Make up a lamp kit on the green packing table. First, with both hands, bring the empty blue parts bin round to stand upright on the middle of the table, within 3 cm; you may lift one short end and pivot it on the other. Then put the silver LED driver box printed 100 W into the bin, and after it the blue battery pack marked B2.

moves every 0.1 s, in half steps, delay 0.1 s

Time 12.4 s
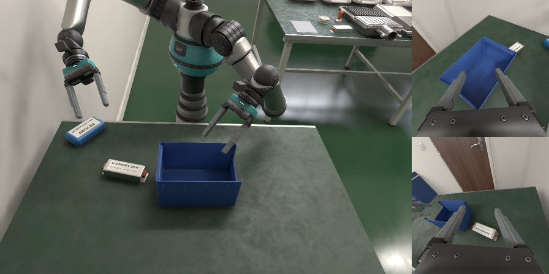C545 R430622402538543418411542481076e416570511 L510647394441567455437496577070e575657456

R451420504517524493504e534452517 L393502505503534489500
R457432504513520494500e521470515 L395500504501534489500
R468446503511516495500e514482511 L399500505501534489500
R482470501507510496500 L418500504502528491500e493414442
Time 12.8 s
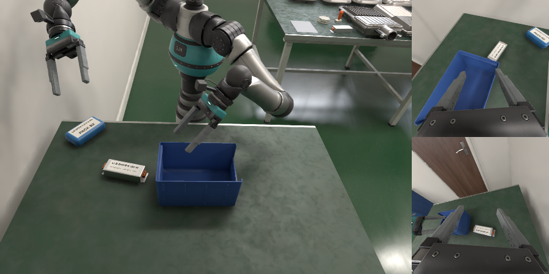C545 R421608403529549418412547497080e421563514 L490648395438572470456500590070e574646444

L437500500500522494500e493420456
L448500499501518496500e483444463
L448502499501518496500e456492463
L439502499500522494500e421536459
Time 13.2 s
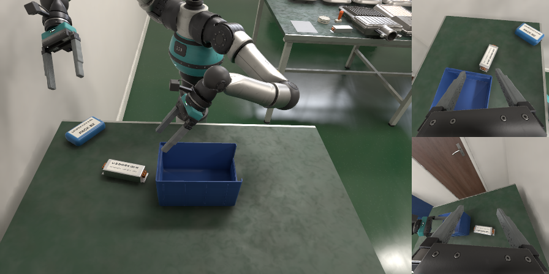C545 R420606403528551419412548501080e422562515 L475649396439577482473501596070e568630431

L428506503500526492500
L422516504501530489500
L424532504501532489500
L432552503501534489500
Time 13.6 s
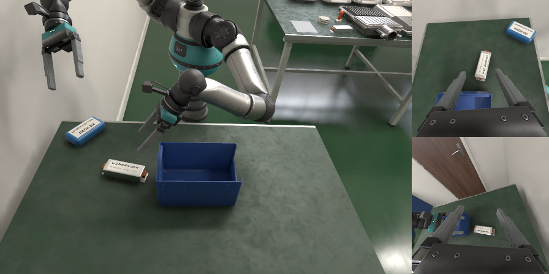C545 R420606403528551418412548501080e422562515 L459652397442582496495502600070e547637423

L445568504500532487500
L457572502501528489500
L467564501502524491500
L480544502500516494500
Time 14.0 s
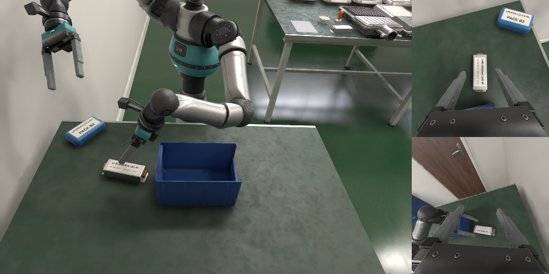C545 R420606403528551419412548501080e422562515 L449667398450586509517500599070e534641422

L492518500499508498500
L500504500
hold
L500500500
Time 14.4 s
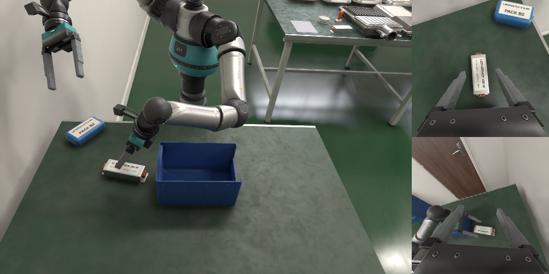C545 R420606403528551419412548500080e422562515 L448669398451587511521500598070e533641422

L496508499
L491524498
L487540500
L485546498
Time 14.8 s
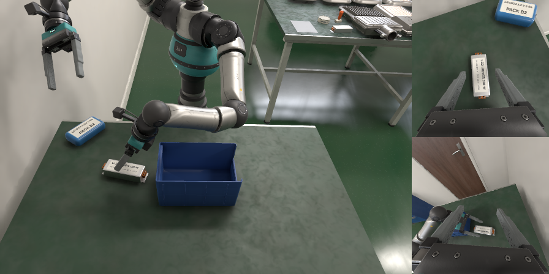C545 R420606403528551419412548500080e422562515 L447673398451587511521500598070e532642423

L483548499
L482544501500498500500
L484536503
L488528502
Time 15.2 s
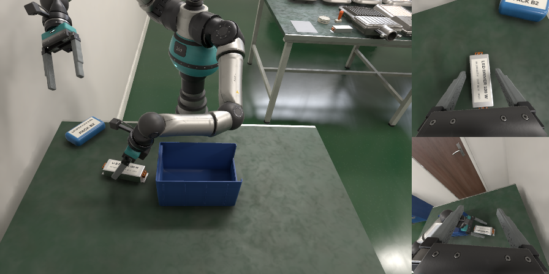C545 R420606403528551419412548500080e422562515 L443683398451587510520499598070e529646425

L492518502
hold
hold
L502500499500500500460
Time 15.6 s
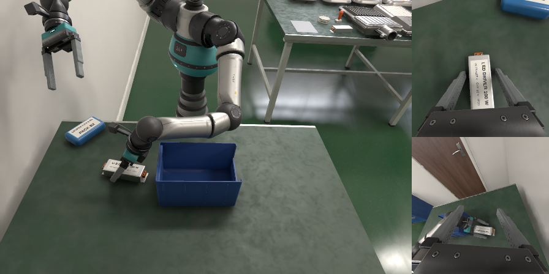C545 R420606403528551419412548500080e422562515 L442686398451587510520500598070e528647425

L501500498500500500460
L499500498500500500460
L498498501500500500460
L500500500498500501460
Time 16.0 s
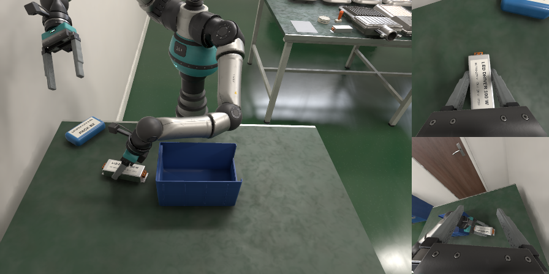C545 R420606403528551419412548500080e422562515 L442686398451587510520499598048e528647425

L500500500500500500490
L500500500500500500490
L500500500500500500490
hold
hold
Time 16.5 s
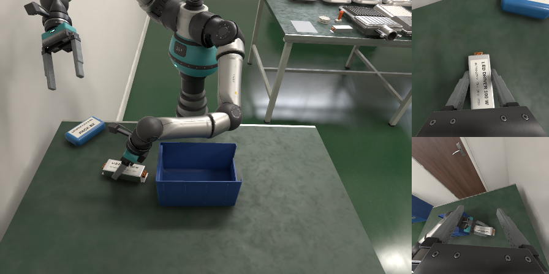C545 R420606403528551419412548500080e422562515 L442686398451587510520499598048e529647425

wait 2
L502480499
L506458500
L508434498498496501500
L510420499500494500500
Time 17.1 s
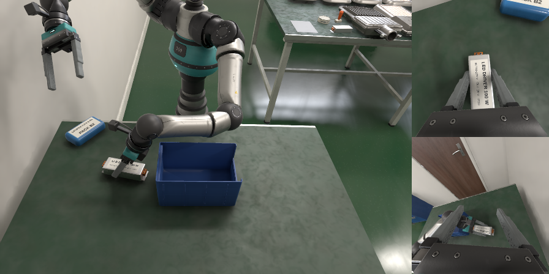C545 R420606403528551419412548500080e422562515 L442682398451587510520500598048e529645424

L510406497500490500500
L510402497500486500500
L516404497500484500500
L526414496500484500500
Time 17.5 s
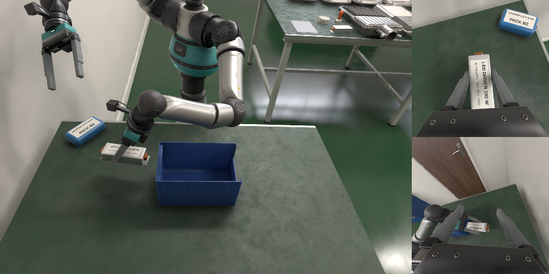C545 R420606403528551419412548500080e422562515 L445661398451587505511500599048e530636420

L544434493500484500500
L562456492500484500500
L583478490500484500500e569496509
L597494490500484500500
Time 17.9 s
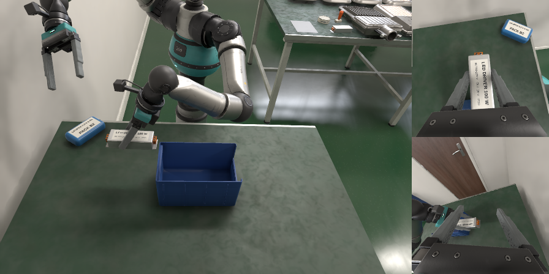C545 R420606403528551419413548500080e422562515 L456648396450587499498500600048e540633420

L603502488502484499500
L604502486502484499500
L600502487500484500500
L593502489500486500500e596452542
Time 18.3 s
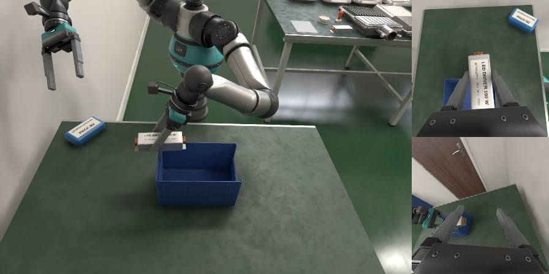C545 R420606403528551419413548500080e422562515 L478649393450587493486500599048e562628427

L575502492500488500500e577452540
L555500494499492498500e546472528
L539500497499494498500e522500518
L522498498
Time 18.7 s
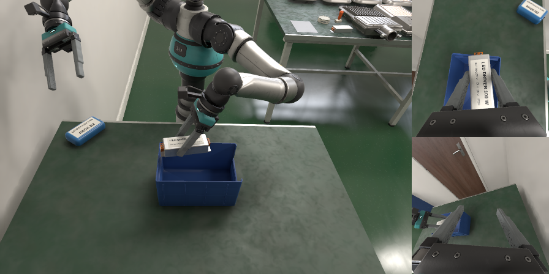C545 R420606403528551419412548500080e422562515 L491649391451587489479500598048e573622432

R500500500
hold
hold
L500516500502498499500
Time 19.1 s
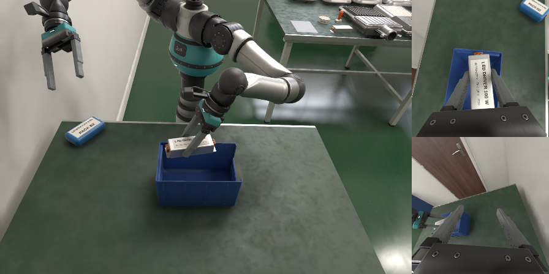C545 R420606403528551419412548500080e422562515 L494649390451587489477500597048e574623434

L498536501504498501500
L498552501507498502500
L498560499507498502500
L498564501507500502500
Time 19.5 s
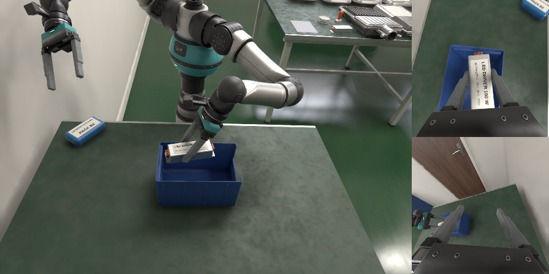C545 R420606403528551419412548500080e422562514 L494658390451587491476496597048e574629435

L496564501504500501500
L497562503
L495560506
L495552506
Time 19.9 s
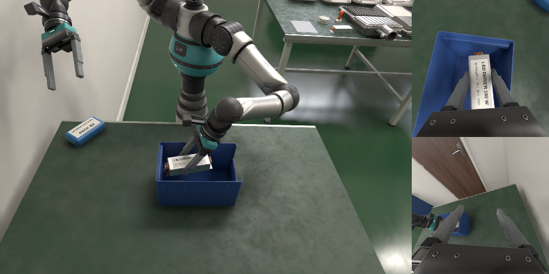C545 R420606403528551419412548500080e422562514 L493672391450587493476493597048e573636437

L495546504
L495536504
L497528503502500499500
L498520501
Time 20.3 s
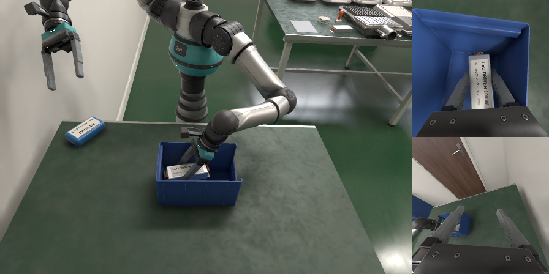C545 R420606403528551419412548500080e422562514 L492681392450587493476493597048e573639438

L500514500
L500506500
hold
hold
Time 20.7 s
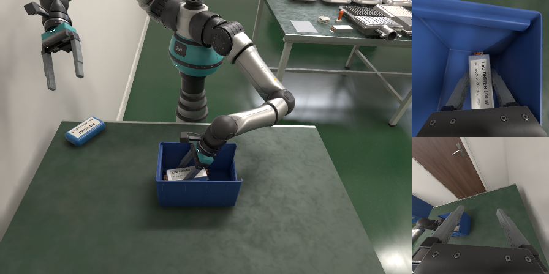C545 R420606403528551419412548500080e422562514 L492684392450587494476492597048e572640439

L499502502498500501514
L499502502498500501505
L501502502
hold
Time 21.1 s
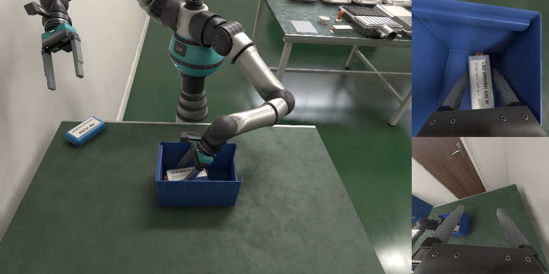C545 R420606403528551419412548500080e422562514 L492684392450586494476493597053e572640439

L504494501
L511482503
L518464503
L522448504
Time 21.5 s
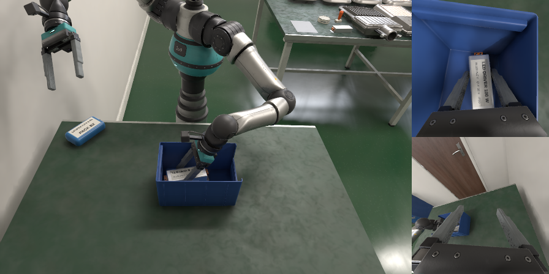C545 R420606403528551419412548500080e422562514 L493683392450586494476493597053e573639439

L521432502
L516418499
L508412498500498500503
L497412503
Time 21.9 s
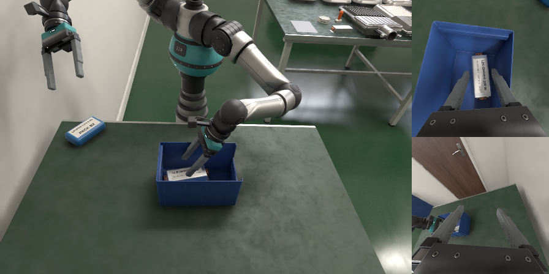C545 R420606403528551419412548500080e422562514 L497666392450586493475493597053e576631438

L477424513499496502506
L457444525499494504500
L445464533498492507507
L442480536498492507500e497462490
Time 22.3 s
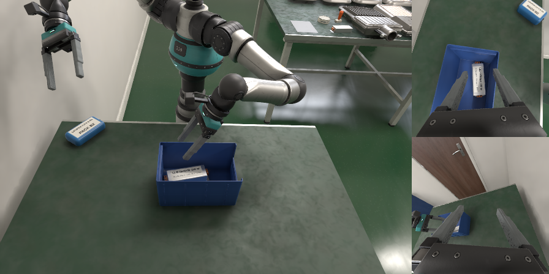C545 R420606403528551419412548501080e422562514 L491652396449585491472494596064e576621435

L442492538497492505500e492472488
L437496540498490507507e471524479
L422496548497488509500e443572469
L410496556497488509505
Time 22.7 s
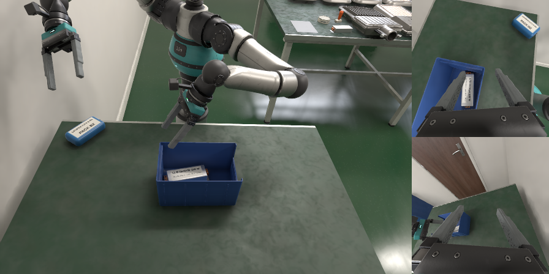C545 R420606403528551419412548501080e422562515 L478650404446583485466494594074e569625430

L408500556494488508500
L410510556496486507500
L412520555497482505500
L414526555499480502500
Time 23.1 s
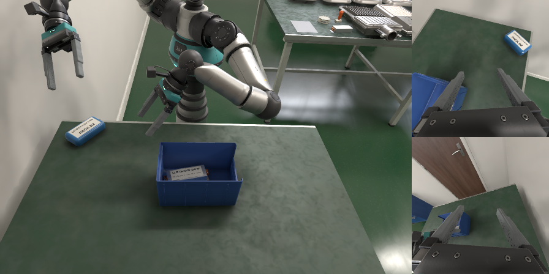C545 R420606403528551419412548501080e422562515 L458651417443579477457495590079e547638424

L416530554501478498500
L417534556503474495500e367524502
L418534556502472493500e376498504
L418536556504472493500e381478506
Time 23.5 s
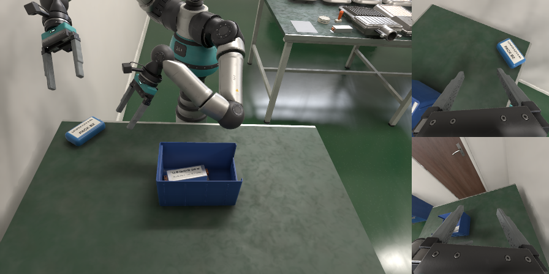C545 R420606403528551419412548501080e422562514 L440657429450581468441496581079e519643424

L420536555504472493500e383466512
L420536555506472492500e387458519
L424534554506472492500e390454531
L433530547504476493500e406454534
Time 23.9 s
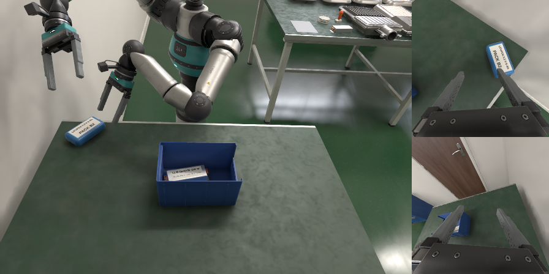C545 R420606403528551419412548501080e422562514 L423665441463585461425498567079e494634428

L443526540503480495500e424458533
L460518528503486497500e449468526
L481508514
hold
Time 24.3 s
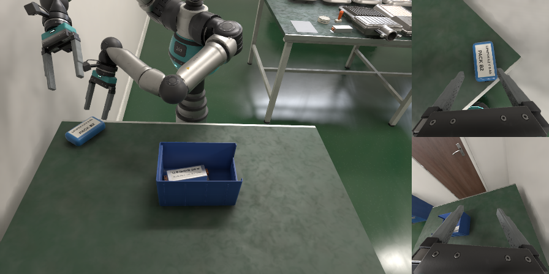C545 R420606403528551419412548501080e422562514 L412670449472586458417500556079e483628434

hold
hold
L495516497500500500500e498496501
L488532493500498500500e496492501
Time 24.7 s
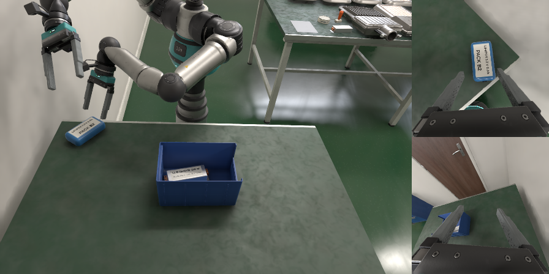C545 R420606403528551419412548500080e422562515 L412670449472587459417500556079e483628434

L485542492e495500504
L485548490
L486546488
L488540487500498500500
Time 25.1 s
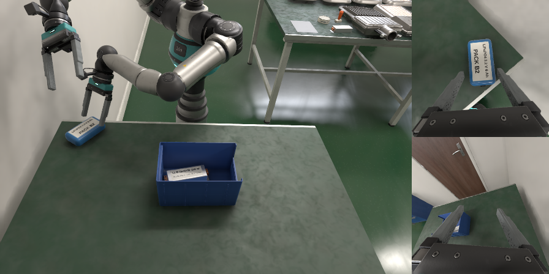C545 R420606403528551419412548500080e422562515 L409679448472587458417500555079e482628435

L493532490
L496522493
L496512495
hold
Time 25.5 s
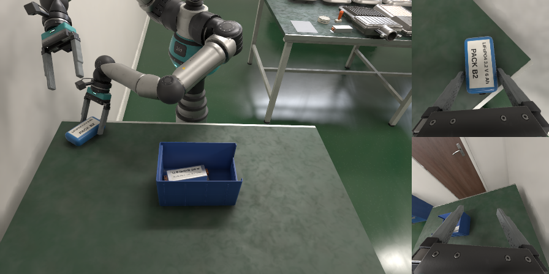C545 R420606403528551419412548500080e422562515 L407686445473587458416500555079e482632436

hold
L501500502500500500460
L500500500500500500460
L500500500500502500460
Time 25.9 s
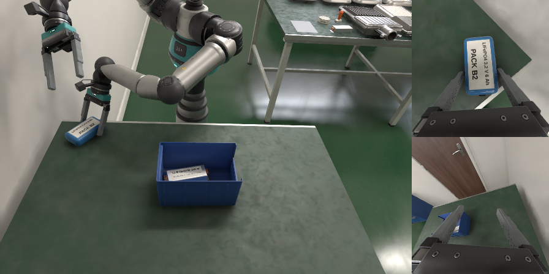C545 R420606403528551419412548500080e422562514 L407686445473587458416500555071e482632436

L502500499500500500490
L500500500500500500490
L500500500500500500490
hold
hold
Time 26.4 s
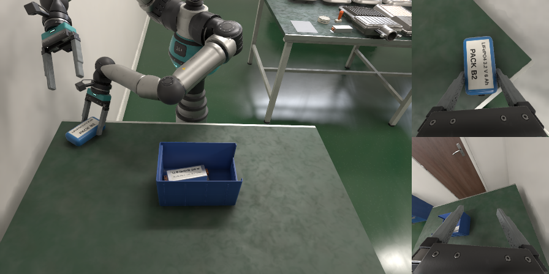C545 R420606403528551419412548500080e422562514 L407686445473587458416500555070e482632436

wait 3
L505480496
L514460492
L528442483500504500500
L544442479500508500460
